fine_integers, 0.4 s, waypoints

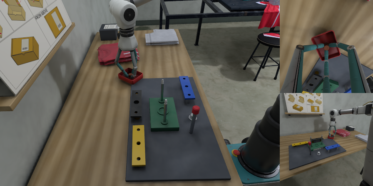R 628 -277 33, 0 0 -100, -100 9 0, 19, tips 0 -16 199, 15 8 199, -12 7 199. Camera 625 473 542, -4 -77 -64, -100 8 -4
62813,-27743,3253,-21201,23157,52,1867,0,-1611,19868,1458,818,19886,-1242,723,19897

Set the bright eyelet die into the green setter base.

62017,-26669,9563,-21200,23157,49,3015,0,-2059,19877,1843,990,19893,-1761,994,19903
